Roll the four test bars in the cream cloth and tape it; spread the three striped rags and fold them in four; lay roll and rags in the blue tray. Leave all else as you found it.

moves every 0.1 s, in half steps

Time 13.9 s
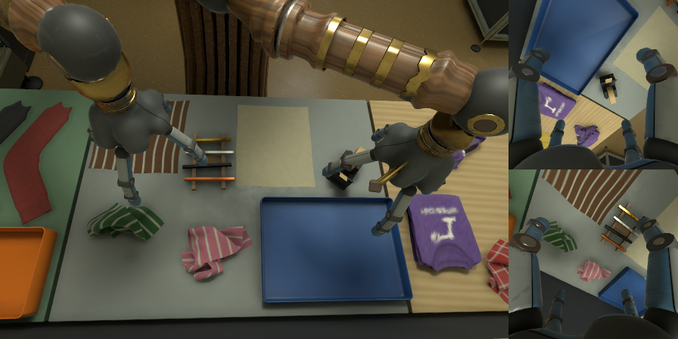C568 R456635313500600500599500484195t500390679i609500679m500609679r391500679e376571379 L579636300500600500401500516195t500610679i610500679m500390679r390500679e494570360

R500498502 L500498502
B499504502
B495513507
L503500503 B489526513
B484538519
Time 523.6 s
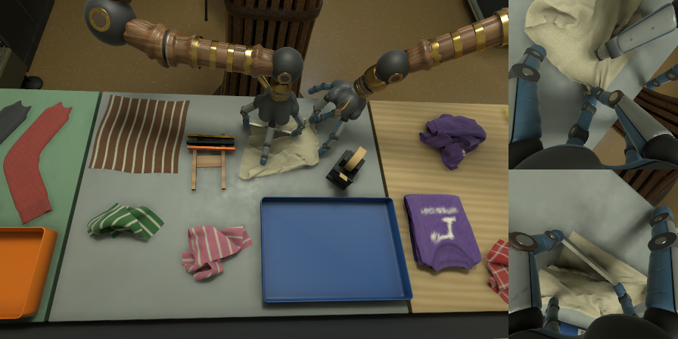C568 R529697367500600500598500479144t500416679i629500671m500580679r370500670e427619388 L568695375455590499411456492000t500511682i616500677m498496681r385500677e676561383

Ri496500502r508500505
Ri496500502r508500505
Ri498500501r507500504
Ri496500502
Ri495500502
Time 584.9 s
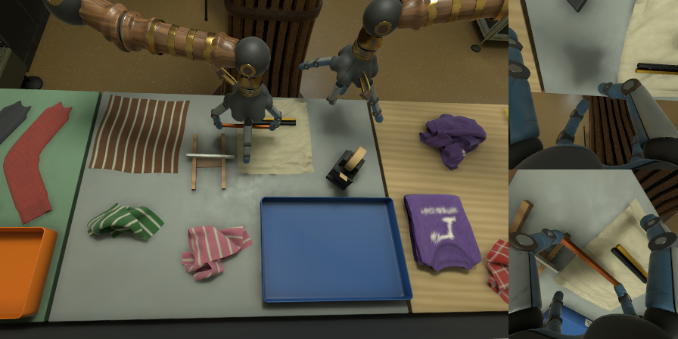C568 R510686362500600499600500502144t500417679i616500677m500581679r384500677e410611392 L581675386500600500436500423031t500526679i646500657m500474679r354500657e674561381

R565496538
R554498531
R544500525501498498500
R536504517
R531510515
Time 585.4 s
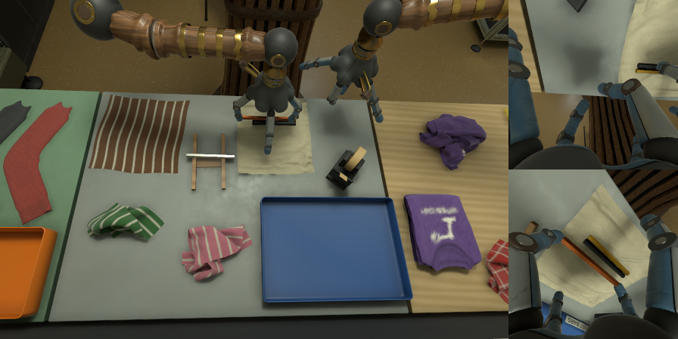C568 R524686369500600500600500503144t500417679i616500677m500581679r384500677e422617389 L581675386500600500436500423031t500526679i646500657m500474679r354500657e674561381

R529516514
R526518511
R522520509
R517518507
R512516507
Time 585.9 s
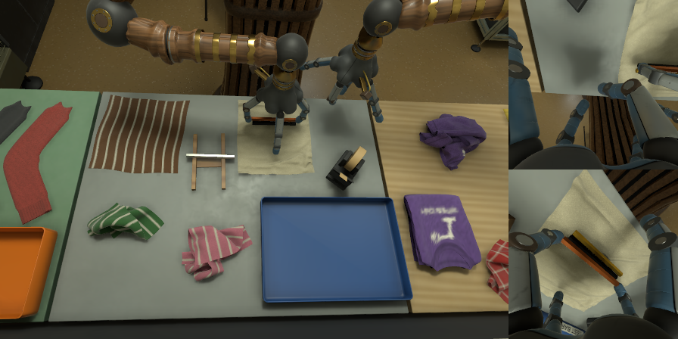C568 R532692372500600500600500503144t500417679i616500677m500581679r384500677e429620388 L581675386500600500436500423031t500526679i646500657m500474679r354500657e675561381

R507508505
R501502503
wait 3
R499498502
hold
R499500502
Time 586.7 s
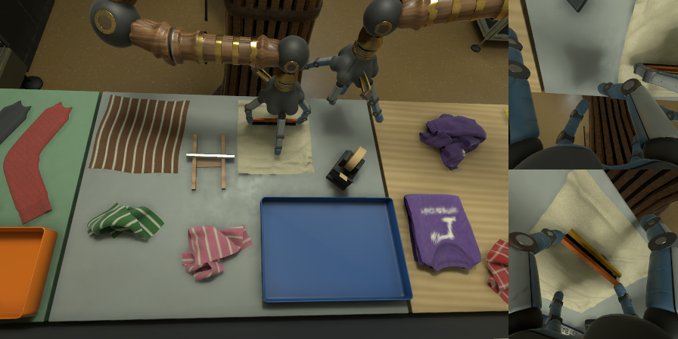C568 R533693372501600500600499503144t500417679i616500677m500581679r384500677e430621389 L581675386500600500436500423031t500526679i646500657m500474679r354500657e675561381

R497502503
R497502503
R497502501
hold
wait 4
R497498503
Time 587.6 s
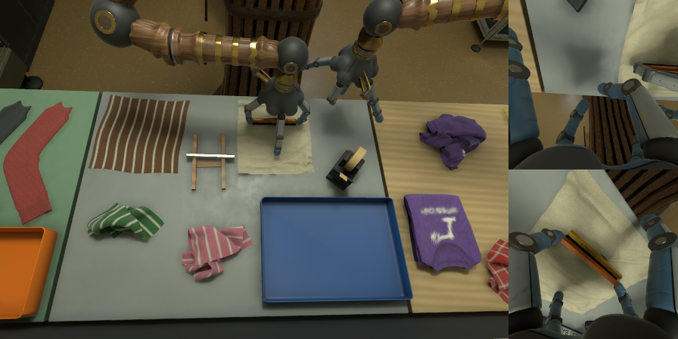C568 R533694372501600500600499503144t500417679i616500677m500581679r384500677e429621389 L581675386500600500436500423031t500526679i646500657m500474679r354500657e675561381

hold
hold
hold
R499500502t500507500m500490500
Rt500501500m500500501
Rt500499500m500501500
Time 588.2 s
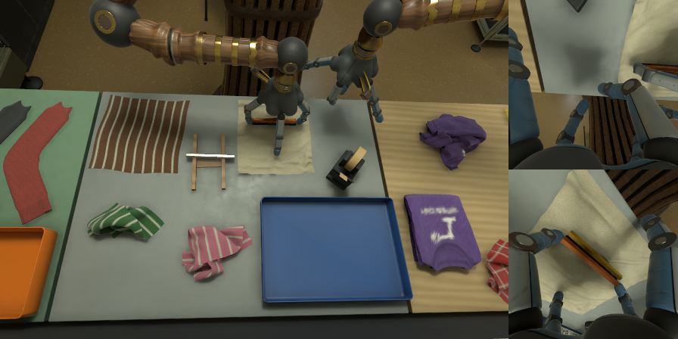C568 R533695373501600500600499503147t500416679i616500677m500583680r384500677e429621389 L581675386500600500436500423031t500526679i646500657m500474679r354500657e675561381

Rt500498500m500501500
Rt500498501m500501500
R497498501m500501500
hold
Rt500502500
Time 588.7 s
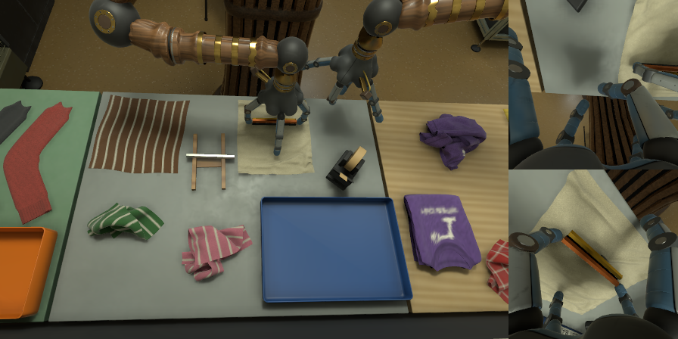C568 R532694373501600500600499503151t500414680i616500677m500584680r384500677e429621389 L581675386500600500436500423031t500526679i646500657m500474679r354500657e675561381

Rt500503499
Rt500504499
R499492502t500504499
R497480501
R496472500
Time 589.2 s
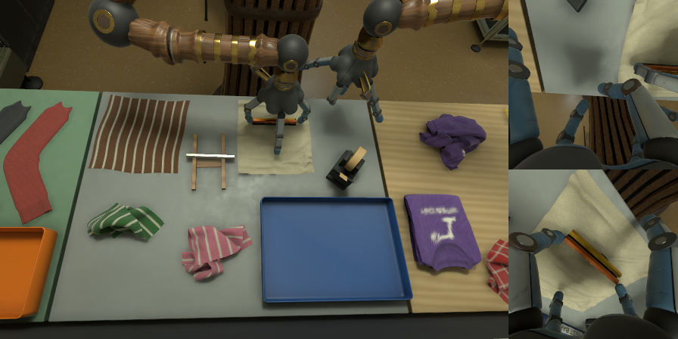C568 R532692372501600500600499503146t500419679i616500677m500585679r384500677e429620389 L581675386500600500436500423031t500526679i646500657m500474679r354500657e675561381

R496468500
R492474494t500496501i514500493m500506500r485500492
R481484488t500493501i517500491r483500491
R464492478500502500500t500492500i521500488r483500490
R447494467i517500488m500502499r486500490
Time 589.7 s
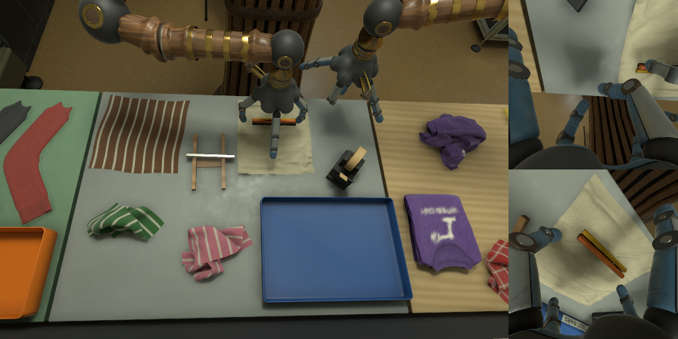C568 R527687368501600500600499502159t500412679i637500666m500590680r366500668e425618388 L581675386500600500436500423031t500526679i646500657m500474679r354500657e675561381

R431496456t500497499i512500491r488500491
R420496447t500498500i505500496r490500492
R413496442i505500496m500501500r494500495
R411496439i503500497
R410496441i502500498
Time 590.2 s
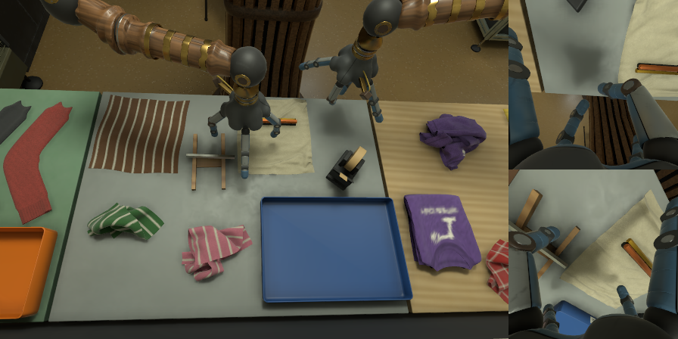C568 R504686353501600500600499502163t500409679i643500660m500591679r355500658e409609391 L581675386500600500436500423031t500526679i646500657m500474679r354500657e675561381

R413496444i503500497
R423498451499502502500
R434498460
R447500467
R457504473500502500500
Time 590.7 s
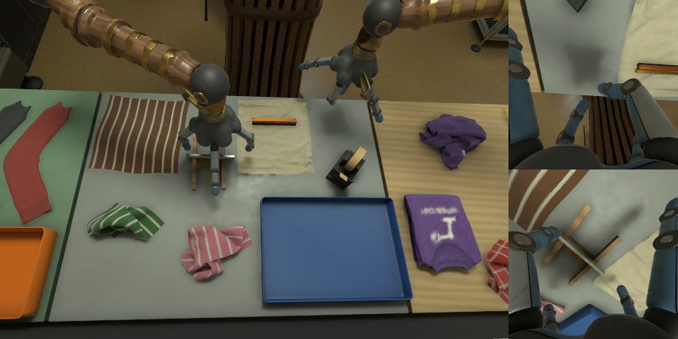C568 R486686341500600500600500501163t500409679i643500660m500591679r355500658e398601395 L581675386500600500436500423031t500526679i646500657m500474679r354500657e675561381

R465510481
R475514487
R483518493
R494518498
R500516500
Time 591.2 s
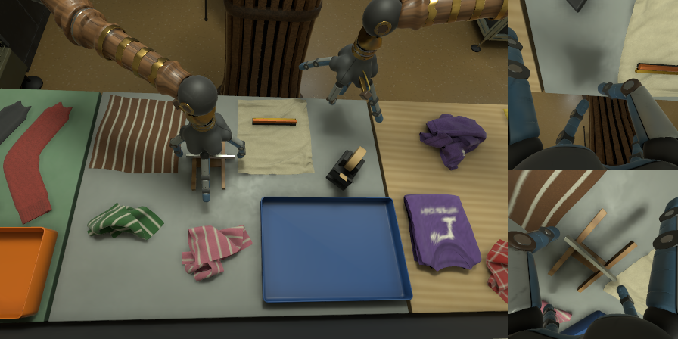C568 R481691338501600500600499500163t500409679i643500660m500591679r355500658e397601397 L581675386500600500436500423031t500526679i646500657m500474679r354500657e675561381

R501516503
R501514503
R499512502
R499508502
hold
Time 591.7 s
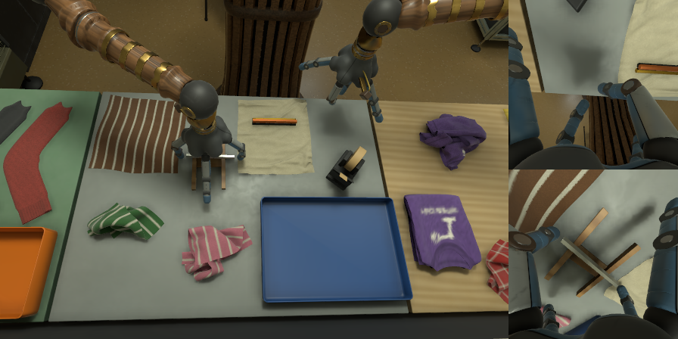C568 R481694338500600500600500500163t500409679i643500660m500591679r355500658e398603397 L581675386500600500436500423031t500526679i646500657m500474679r354500657e675561381

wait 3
Rt500503500i503500498m500497500
Rt500508500m500492500
Rt500511500m500488500
Rt500499500m500498500
Rt500501501i498500502m500494501r501500501
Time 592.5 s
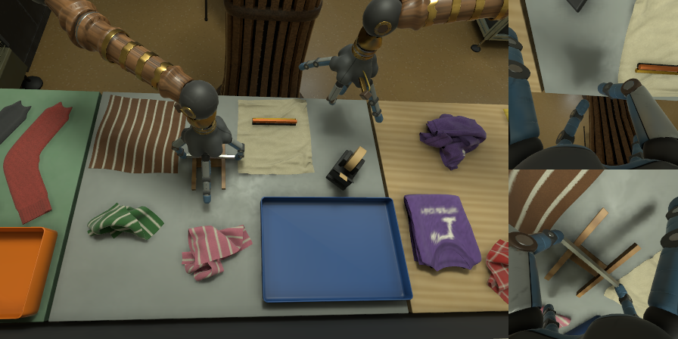C568 R481694338500600500600500500148t500416679i646500658m500584679r355500658e398603397 L581675386500600500436500423031t500526679i646500657m500474679r354500657e675561381

Rt500507501i493500506m500487501r505500504
Rt500514500i492500506m500480500r509500507
Ri492500506r508500506
Rt500514499i492500506m500480499r508500506
Ri492500505r508500506
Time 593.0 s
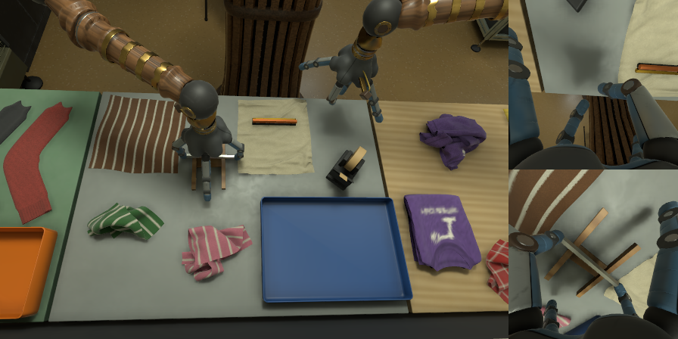C568 R481694338501600500600499500144t500417679i636500666m500581679r364500666e398603397 L581675386500600500436500423031t500526679i646500657m500474679r354500657e675561381

Ri492500505r508500505
Ri492500505r508500505
Ri492500505r508500505
Ri491500505r509500505
Ri491500504r506500503
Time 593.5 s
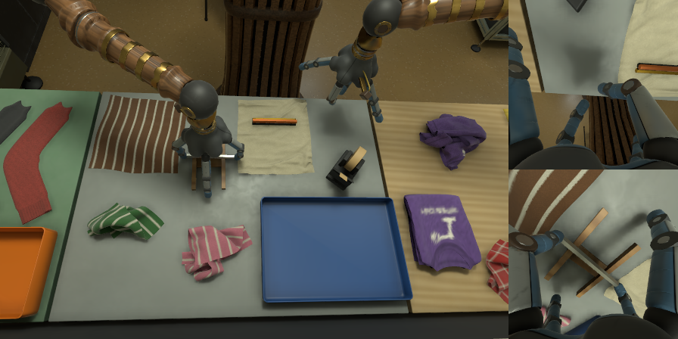C568 R481694338501600500600499500144t500417679i623500674m500581679r377500674e397603397 L581675386500600500436500423031t500526679i646500657m500474679r354500657e675561381

Ri493500503
Rr503500501
Rr504500501
R502498501
hold
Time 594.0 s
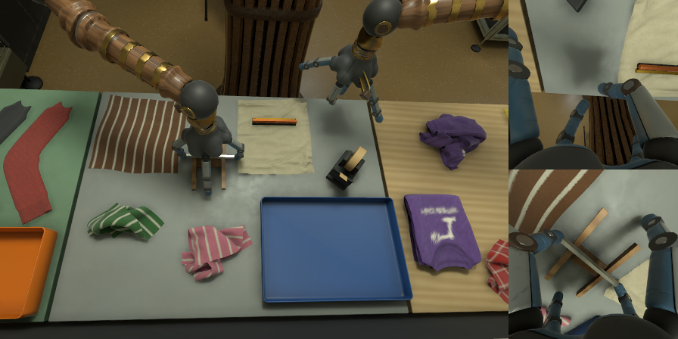C568 R481694338501600500600499500144t500417679i616500676m500581679r384500676e398603397 L581675386500600500436500423031t500526679i646500657m500474679r354500657e675561381

hold
hold
R501484503
R502472505
R506468507
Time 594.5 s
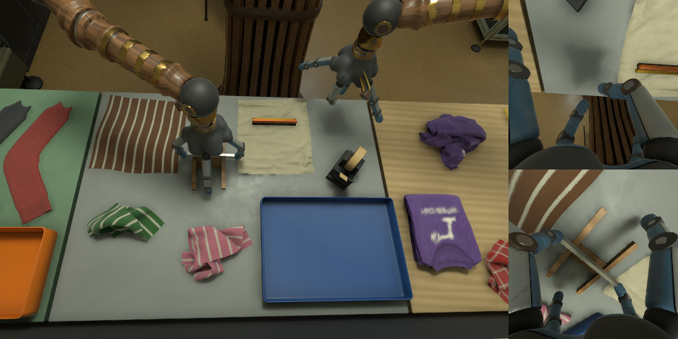C568 R482692338500600500600500500144t500417679i616500676m500581679r384500676e397602397 L581675386500600500436500423031t500526679i646500657m500474679r354500657e675561381

R511470509
R519478517
R528488527
R542494539500498500500
R557494552
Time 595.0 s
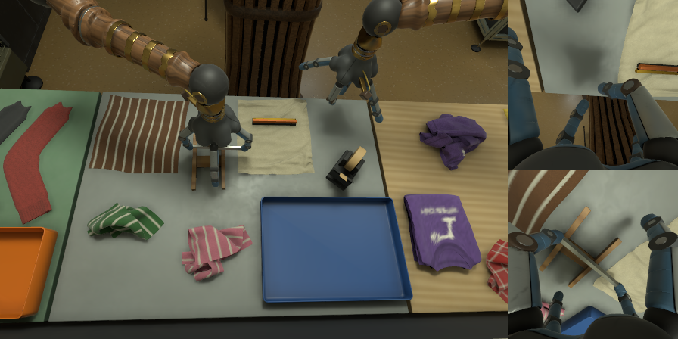C568 R488687344501600500600499501144t500417679i616500676m500581679r384500676e399603396 L581675386500600500436500423031t500526679i646500657m500474679r354500657e675561381

R567494563
R573494569
R576496573
R577496571500498500500
R576496568
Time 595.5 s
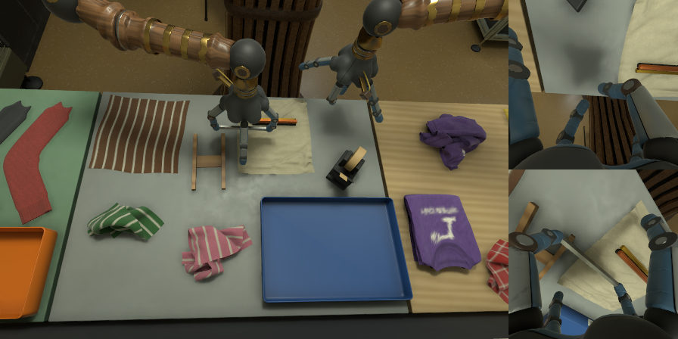C568 R508686362500600499600500502144t500417679i616500676m500581679r384500676e409611394 L581675386500600500436500423031t500526679i646500657m500474679r354500657e675561381

R571496560
R560498549
R550498536
R541502526
R532506517
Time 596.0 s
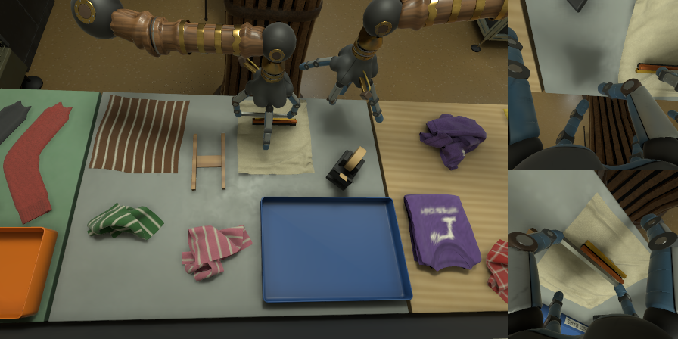C568 R524686373500600500600500502144t500417679i616500676m500581679r384500676e421618391 L581675386500600500436500423031t500526679i646500657m500474679r354500657e674561381

R529510514501498498500
R528514511
R524518510
R520518510
R514514508
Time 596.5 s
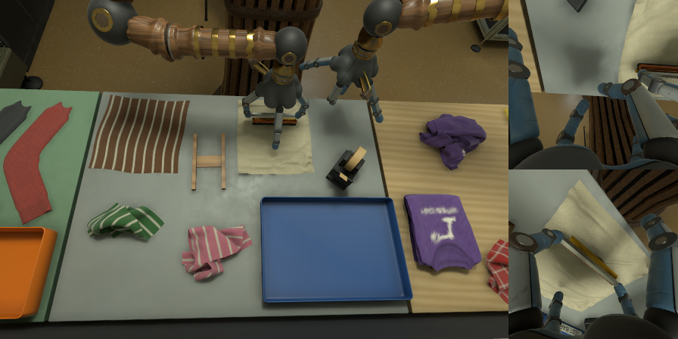C568 R531691376500600500600500503144t500417679i616500676m500581679r384500676e428622391 L581675386500600500436500423031t500526679i646500657m500474679r354500657e675561381

R509510504
R504504502
R501500503
hold
hold
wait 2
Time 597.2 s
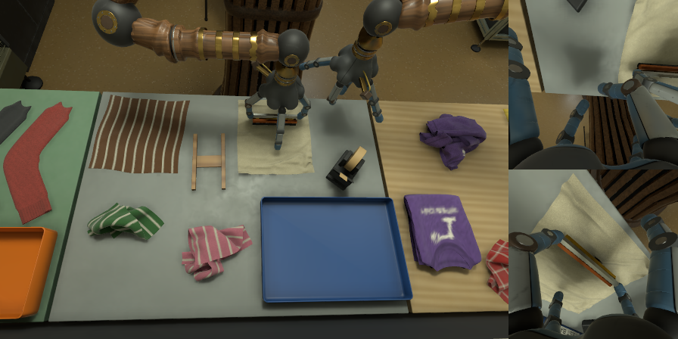C568 R533692376501600500600499503144t500417679i616500676m500581679r384500676e429622391 L581675386500600500436500423031t500526679i646500657m500474679r354500657e675561381

R497498503
hold
R497498501
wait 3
R497502501
R497506503
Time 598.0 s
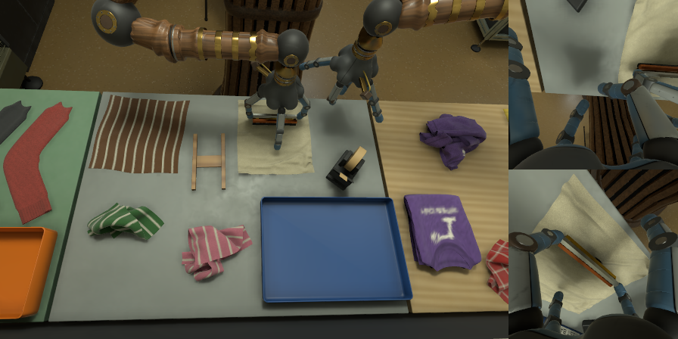C568 R533693376501600500600499503144t500417679i616500676m500581679r384500676e429622391 L581675386500600500436500423031t500526679i646500657m500474679r354500657e675561381

R498508504500502500500
R499506502
R499504502
hold
hold
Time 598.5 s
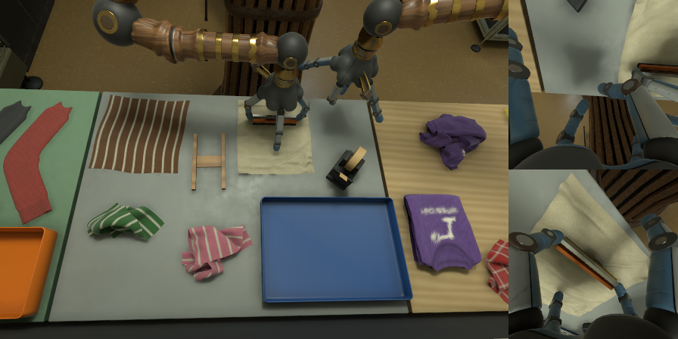C568 R533694377501600500600499502144t500417679i616500676m500581679r384500676e429623392 L581675386500600500436500423031t500526679i646500657m500474679r354500657e675561381

hold
Rt500507500m500490500
Rt500499500m500500501
Rm500501500
Rt500499500m500501500
Rt500498501m500501500
Ri502500499m500502500r498500499
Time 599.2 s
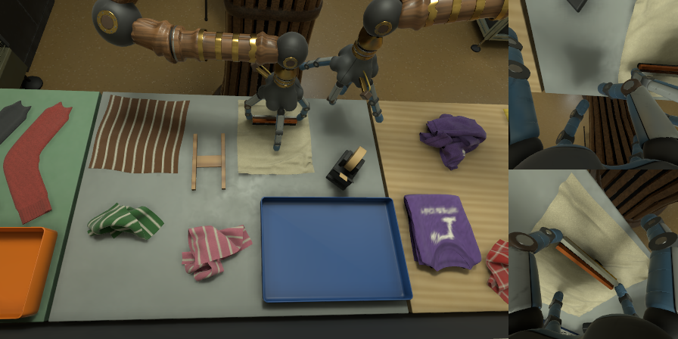C568 R533694377501600500600499502149t500414679i616500676m500583680r384500676e429623392 L581675386500600500436500423031t500526679i646500657m500474679r354500657e675561381

Rt500499500
Rt500499500i508500496m500504500r492500496
Rt500497499i518500490m500506499r485500492
Rt500496499i520500488m500506499r479500487
R497494501i518500488r482500488
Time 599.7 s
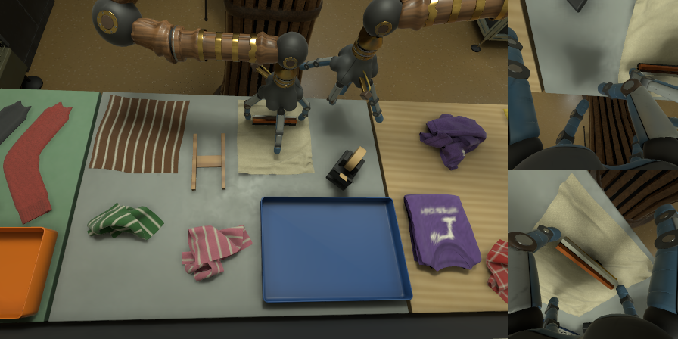C568 R533694377501600500600499502159t500411679i633500668m500589679r369500669e429623392 L581675386500600500436500423031t500526679i646500657m500474679r354500657e675561381

R497484501i511500492r486500490
R497474503t500499500i507500494r493500495
R497468503i504500496r495500497
R491468505500498500500
R480472507499494502500r499500499
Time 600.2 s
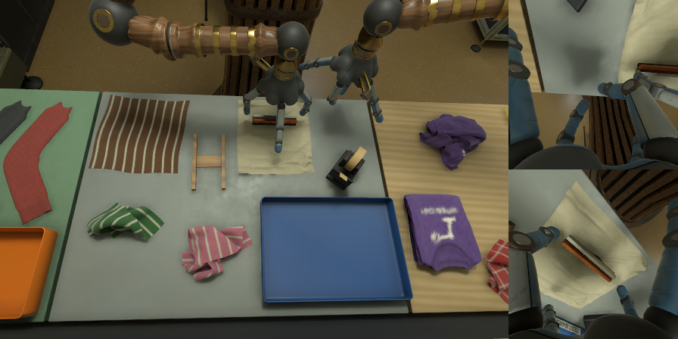C568 R531687377501600500600499503162t500409679i645500658m500591679r354500658e428621391 L581675386500600500436500423031t500526679i646500657m500474679r354500657e675561381

R466476508499490502500i501500499
R454478511500490500500r499500499
R452480512500492500500r497500497
R456484512500494500500
R468490509500496500500
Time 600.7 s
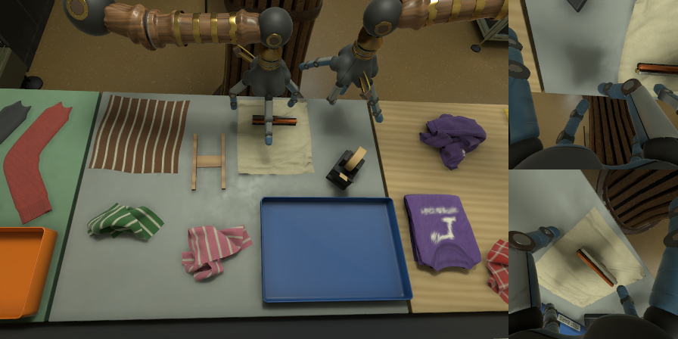C568 R520682379501600499599499510162t500409679i646500657m500591679r356500660e417615391 L581675386500600500436500423031t500526679i646500657m500474679r354500657e675561381

hold
hold
hold
hold
R491498505500494500500t500503500m500497500r497500498
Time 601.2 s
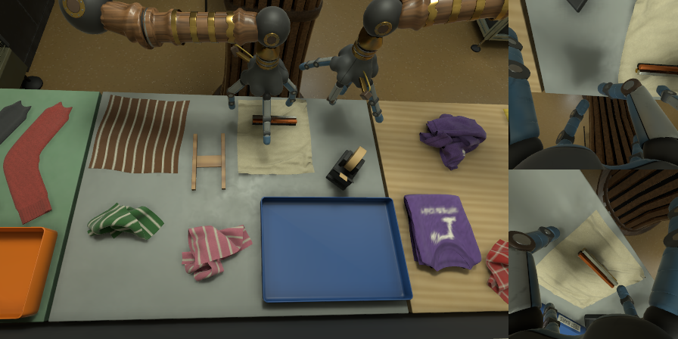C568 R519682380500600499599500511162t500409679i646500657m500591679r356500660e416615392 L581675386500600500436500423031t500526679i646500657m500474679r354500657e675561381

R484496506500486500500t500509500m500491500
R480496507500480500500t500512500m500487500 L497500503
R478496510500478500500m500487500
R474496511500474500500t500505500m500487500 L497500503500502500500
R474494511500472500500t500504500m500488500 L496500505
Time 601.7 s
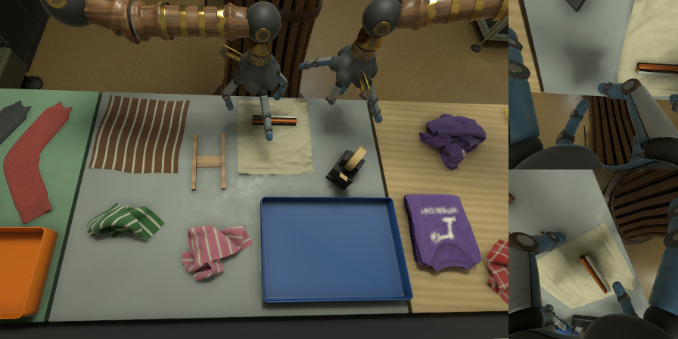C568 R513681382500600499595500532132t500422679i646500657m500573679r354500657e410608389 L580676386500600500435500424031t500526679i646500657m500474679r354500657e674562381

R471496512502470501500t500505500m500488500 L494502504498502499500
R473496513502470501500t500507500m500488500 L494502504
R476496512500470500500t500508500m500488500 L493502506500502500500
R478496510500470500500t500511500m500488500 L493502506
R481496509500472500500t500512500m500488500 L494502504500502500500
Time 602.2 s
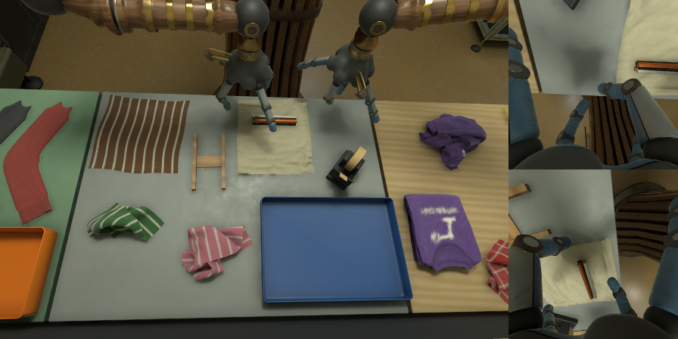C568 R507680384500600499582500558101t500435679i646500657m500555679r354500657e404598385 L579676387500600500434500425031t500526679i646500657m500474679r354500657e673563380

R483498510500474500500t500512500m500488500 L494502504
R488500508500474500500t500512500m500488500 L491502505
R491500507500474500500t500512500m500488500 L491502505
R492500508500474500500t500512500m500488500 L490504504
R493502506500476500500t500512500m500488500 L490506504
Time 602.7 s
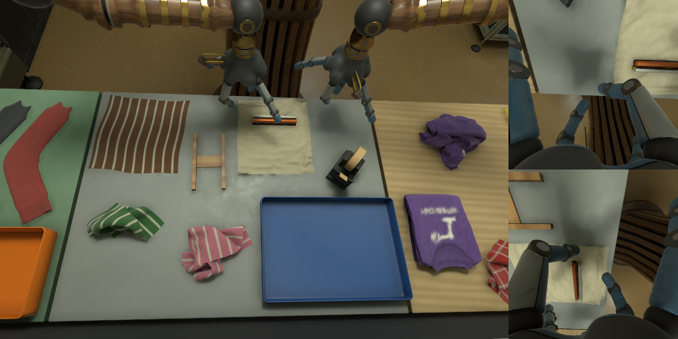C568 R504680386500600499565500576063t500454679i646500657m500537679r354500657e402590381 L577678388500600500434500425031t500526679i646500657m500474679r354500657e671565378

R495504507500476500500t500512500m500488500 L487506505
R494504508500476500500t500512500m500488500 L484508506
R494504508500476500500t500512500m500494500 L482508506
R493504506500478500500t500512500m500495499e500484489 L484508506
R493504506500478500500t500502499i500500501m500495498r501500501e502486490 L484508506
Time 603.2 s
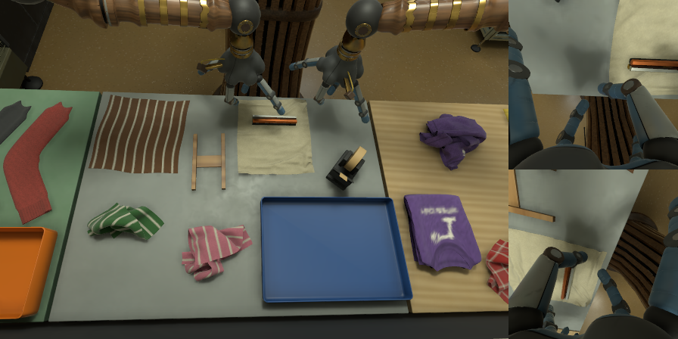C568 R503682387500600499548501588034t500472679i646500657m500526679r354500657e403585377 L573680388500600500434500425031t500526679i646500657m500474679r354500657e667569376

R495506507500478500500t500504497i498500502m500489495r505500504 L482510508
R498506506500478500500t500501500i500500501m500501500r499500500 L482510506
R497506503500478500500t500505499i498500502m500497498r501500501 L482510506
R498508506500476500500t500508497i498500502m500493496r506500505 L482508506
R498508506500476500500t500510495i493500505m500486493 L484508506
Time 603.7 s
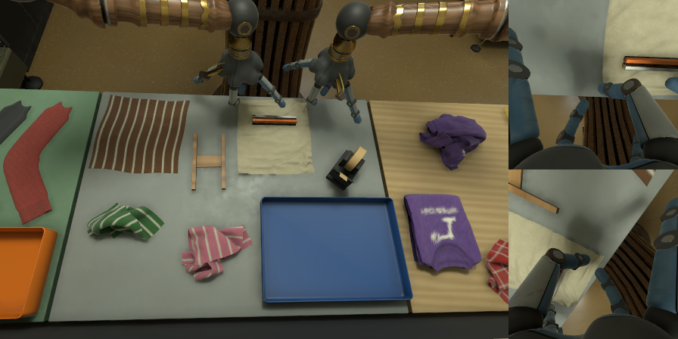C568 R502684388500600499525501597016t500480675i642500661m500516674r359500662e405581372 L568683390500600500434500425031t500526679i646500657m500474679r354500657e663574374

R498506504500478500500i490500508r508500506 L487508505
R499506502500478500500i492500506m500494497r508500506 L488508504
R499506502500484500500t500491505i509500492m500513507r492500493 L488506504
R501508503500490500500t500492506i509500492m500516509 L487506505
R501508503500490500500i510500491m500513507r490500492 L489508506e491514501
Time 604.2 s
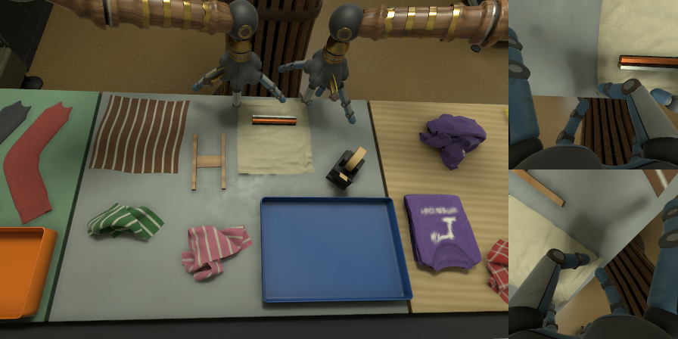C568 R502686389500600499510500600024t500477678i642500660m500521678r357500659e407578369 L564685391500600500434500425031t500526679i646500657m500474679r354500657e660578373

R503508503500490500500 L489508506e491514501
R506510502500490500500 L490506504e490512498
R507510503500490500500m500501500 L488508504e488512497
R508510501500492500500 L488508504e488512497
R508512501500492500500 L490506504
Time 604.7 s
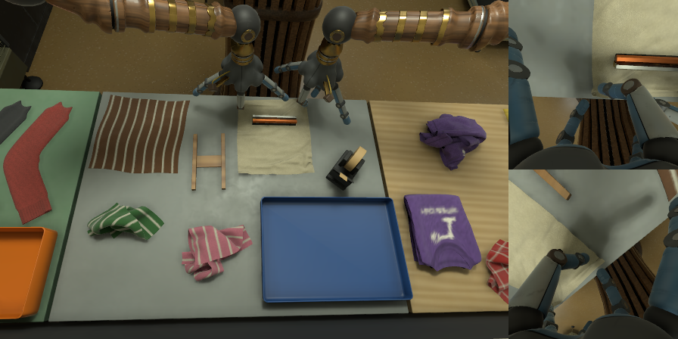C568 R504689389500600500501500600027t500476679i646500657m500523679r354500657e411578366 L561687391501600500434500425031t500526679i646500657m500474679r354500657e657581373

R507512503500490500500 L491506505
R507510503500490500500 L491506505
R507510503500492500500 L491506505
R507508503500492500500 L492506503
R506508502500494500500 L492504503
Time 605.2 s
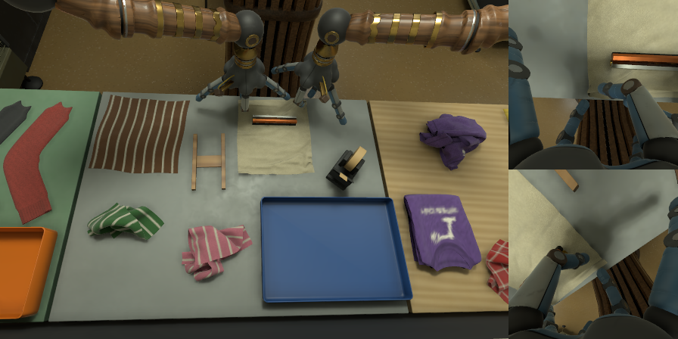C568 R506692389500600500492500600027t500476679i646500657m500524679r354500658e414579364 L559689392500600500434500425031t500526679i646500657m500474679r354500657e654584372

R506506500500494500500 L494504504
R506506502 L495502502
R504504502498496499500 L497502503
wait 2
L499498502
hold
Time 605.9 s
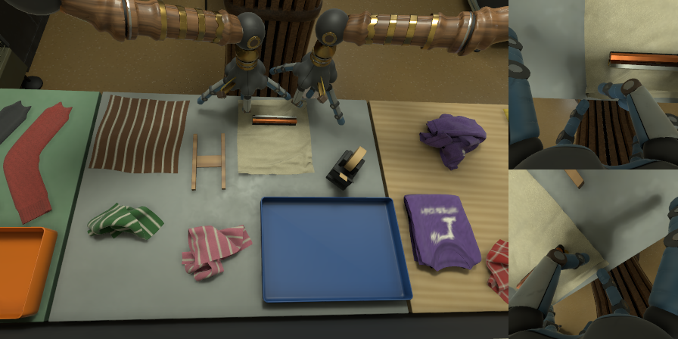C568 R507694389500600499489501599027t500476679i646500657m500524679r354500658e416579363 L558690392500600500434500425031t500526679i646500657m500474679r354500657e653585372

hold
hold
R501500503
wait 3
R501502503 L499504502500498500500
R501504503 L498512499500494500500
R501508503 L496518498500488500500
R501510503 L496520498500486500500
